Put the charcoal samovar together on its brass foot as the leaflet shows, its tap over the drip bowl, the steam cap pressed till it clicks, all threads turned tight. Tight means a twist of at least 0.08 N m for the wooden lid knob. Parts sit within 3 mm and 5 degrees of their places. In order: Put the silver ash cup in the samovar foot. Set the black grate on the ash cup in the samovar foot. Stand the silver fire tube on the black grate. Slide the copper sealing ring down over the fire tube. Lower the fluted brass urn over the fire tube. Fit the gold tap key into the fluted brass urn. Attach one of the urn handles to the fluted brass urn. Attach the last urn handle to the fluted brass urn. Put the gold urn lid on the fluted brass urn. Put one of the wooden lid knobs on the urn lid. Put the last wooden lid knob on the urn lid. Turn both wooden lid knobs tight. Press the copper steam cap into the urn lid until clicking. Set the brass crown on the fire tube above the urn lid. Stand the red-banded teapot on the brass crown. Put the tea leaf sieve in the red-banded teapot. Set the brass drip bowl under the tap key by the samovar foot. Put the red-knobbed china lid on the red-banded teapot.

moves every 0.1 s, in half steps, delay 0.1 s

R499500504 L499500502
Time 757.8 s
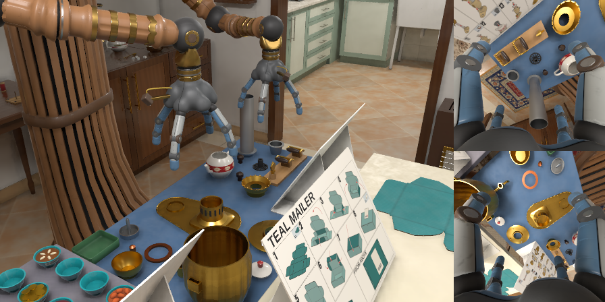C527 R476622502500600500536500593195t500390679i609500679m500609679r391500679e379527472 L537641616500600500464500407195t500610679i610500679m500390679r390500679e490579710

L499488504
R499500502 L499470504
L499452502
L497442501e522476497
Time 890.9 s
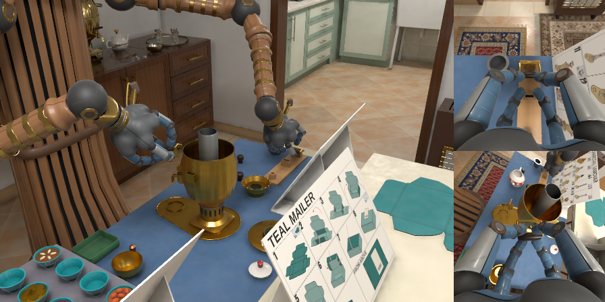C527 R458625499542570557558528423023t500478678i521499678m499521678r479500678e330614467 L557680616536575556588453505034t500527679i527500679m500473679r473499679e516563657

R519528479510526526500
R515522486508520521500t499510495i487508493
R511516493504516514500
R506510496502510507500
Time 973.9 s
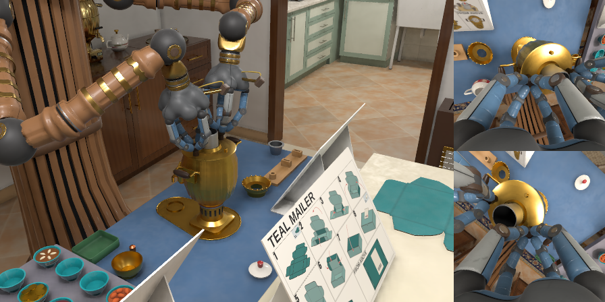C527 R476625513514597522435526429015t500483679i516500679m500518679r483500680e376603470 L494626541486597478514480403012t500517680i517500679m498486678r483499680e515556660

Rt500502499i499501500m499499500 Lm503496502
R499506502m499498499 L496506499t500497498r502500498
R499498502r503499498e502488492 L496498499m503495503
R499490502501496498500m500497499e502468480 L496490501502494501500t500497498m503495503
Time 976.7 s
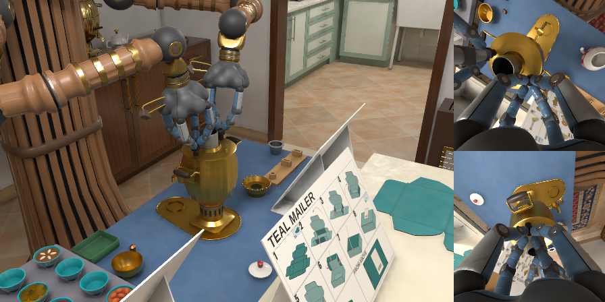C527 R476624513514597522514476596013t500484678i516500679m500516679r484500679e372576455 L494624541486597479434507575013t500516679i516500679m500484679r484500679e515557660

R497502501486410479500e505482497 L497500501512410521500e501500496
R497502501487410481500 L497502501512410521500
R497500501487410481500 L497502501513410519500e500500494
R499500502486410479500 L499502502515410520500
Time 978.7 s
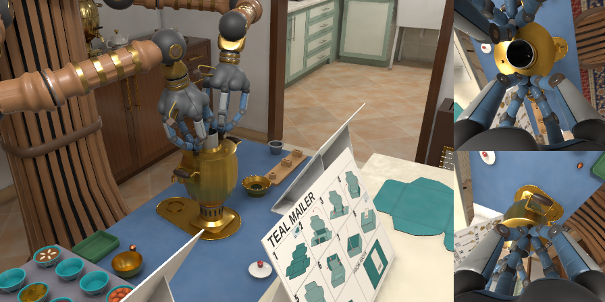C527 R476625513514597522449488585013t500484679i515500678m500517679r483501679e372575455 L494626541486597478402490518013t500516679i517500679m500484679r485499678e515557660

R499510504514592521500e506518508 L496508501487594481500e500500494
R499510504514592521500t500498501m499498499e506518508 L496508501486592479500e499502496
R499508504514592521500m498497499r502499499e506518508 L497508501486592479500m500500499e499500496
R501508504514592521500t500498501e508518509 L497508501488592479500i499501500m500502499e500500494
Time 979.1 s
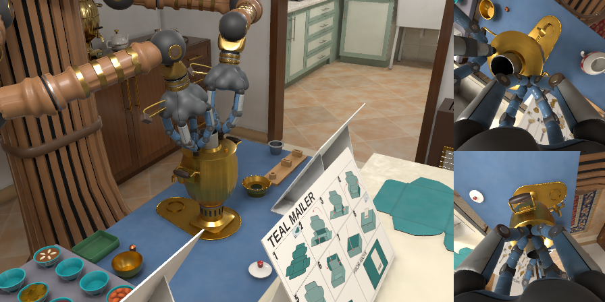C527 R476626513514597522517476596014t500485679i518501680m502518680r483500679e372578456 L494626541486597478436508576016t500516679i516499679m501481681r482500679e515557660

R501508504514592521500i499500499m497496498e508520509 L498508499488592479500m499502498r501501500e500500494
R501508504514592521500i498500499e505520510 L498508499485594480500t500501500i499502500m499503498e502500492
R499508504512592521500m498496498e505518510 L498508499485594480500r502501499e502500494
R499508504512592521500t500502499i497499499e505520510 L498508499486592479500t500502501m500503499r503501499e499500496
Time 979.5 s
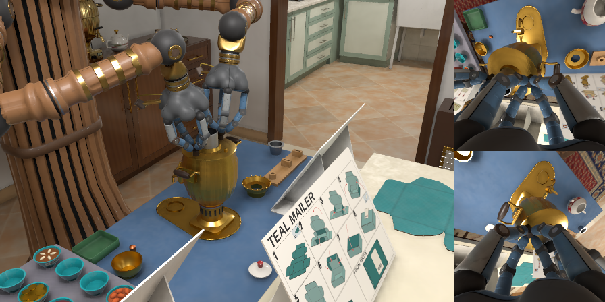C527 R476626513514596522570474566016t500482680i519501680m500517680r484501678e372582457 L494626541486597479491520598014t500515678i516499679m500481680r481500680e515556660

R499508504514592521500e507522511 L497508501486592479500m500503499r504500498e500500494
R499508502514592521500t500503498i497499498r500498501e507522511 L496508501486592479500m500504499r504500498e500500494
R499508504514592521500i497499498m498497498e506522513 L496506499486592479500m501504498r504499498e500500494
R499508504514592521500t500504498i496500498r498497502e506522513 L496506501486594479500m502504498r504499498
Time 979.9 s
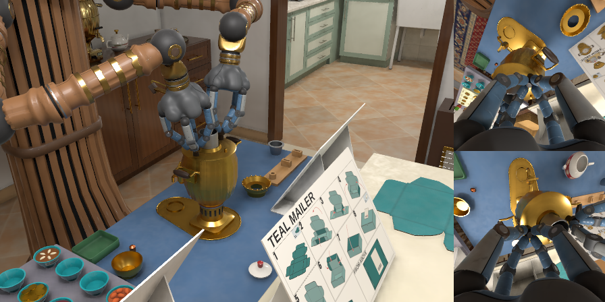C527 R476626513515597521599484504015t500481680i518500680m500516679r485501677e373586459 L494626541485597479558526577016t500517679i516500679m499482680r482501680e515556660

R499510504514592521500t500504498m499498499e506522513 L497508501486594479500m502504498
R499510504515592520500e506524515 L497508501486592479500
R499510504515592520500r497498502e504524514 L497508501486592479500t500498499r504499499
R499510504514592521500m500499500 L496508501486592479500t500497499i501501501
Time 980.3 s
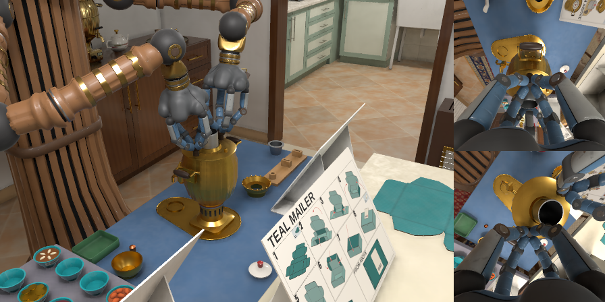C527 R476625513515597521574504433011t500484679i516500679m499515678r486499678e373591462 L494626541486597478598517511015t500518680i515500678m499484679r483501679e515555660

R499510504514592521500r496499502 L496508501488592479500e500502494
R501510504514594521500m501500500 L497508501488592479500t500497498i502500501m502502499r503498498e501496492
R499510504514594521500i498502499m501501501r497500502 L497510501486594479500t500497498i502500502e500500494
R499510504514592521500 L497510501486594479500e499506496
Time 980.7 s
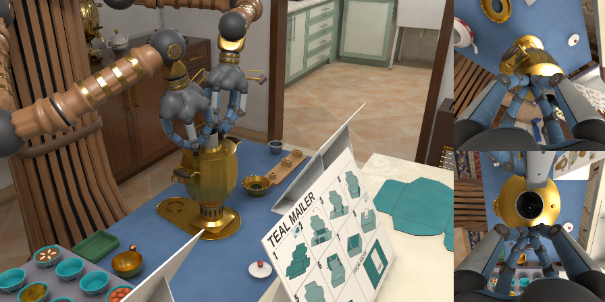C527 R476625513514597521513520403010t500484678i516499679m499514678r484499679e374596465 L494626541486597479584500445013t500517679i515501678m499485678r484501679e515555659

R499510504512592521500m501502501r499501501 L497508501486592479500i502500502m502501500r502498499e499504496
R499510504512592521500i498502499m501502502 L497510501485592480500e499504496
R501510504511572516500m501503502 L497510501490572484500t500499500i502499502e500502494
R501510504506536508500r501500499 L497510501496536492500i502499501m502499501r501497500e500502494
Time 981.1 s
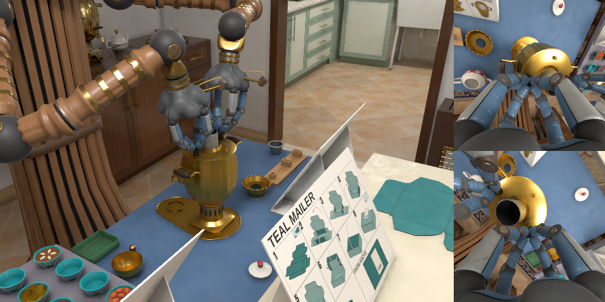C527 R476625513514597521446525420009t500485678i515500678m500514677r482499680e375601469 L494625541486597478529483406010t500515678i516501679m500486678r485501678e515555660

Rt500500501i499502500m500504503r501500499
Rt500499501r502500499 Li502498500r500498500
Ri500502500m500505503r502500499 Lm501498501
R499506504 L497504501t500501500i501498500r500499500
R499496504t500498501i500501500m500506503r502501499e505482491 L497496501m501497501
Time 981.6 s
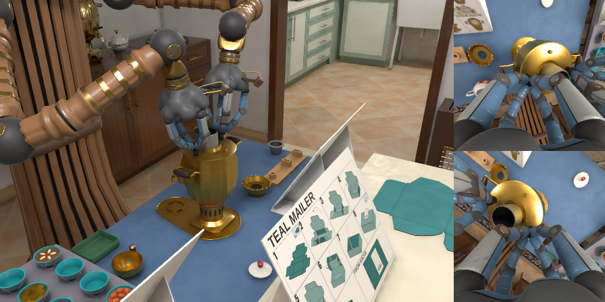C527 R476625513514597521433525430009t500485678i515501679m500514678r483500680e376602469 L494625541486597478514480403010t500515678i517501679m501486678r485499678e515554660

R501492504497480495500e500458473 L497492501503482503500m501497502
R499494502494446487500i500499500r500500499e497454472 L497494501507448511500i499500499r499501500
R496498501489422482500 L496496501511422516500m499500500
R496500501487414481500i501499500m500498499r499500500e499474485 L496500501513412519500r499502500e499498496
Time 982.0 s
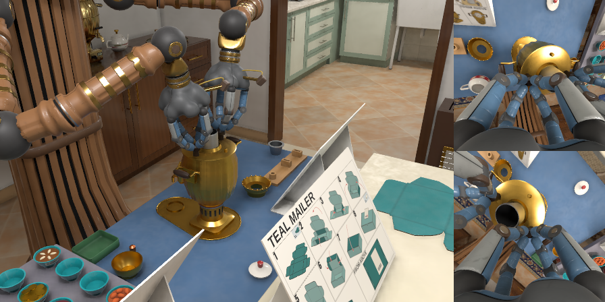C527 R476624513514597521449525418016t500484679i515501679m500519681r484500679e375596465 L494624541486597479532484407014t500516678i518499679m501483680r485498678e515554660

R497502501487410481500m500497498 L497502501512410521500i499500500
R500500500488410479500e501472485 L499502502512410521500e499498496
R500500500488410479500m500498499 L499502502515410520500
R497502501488410479500 L497500501515410520500
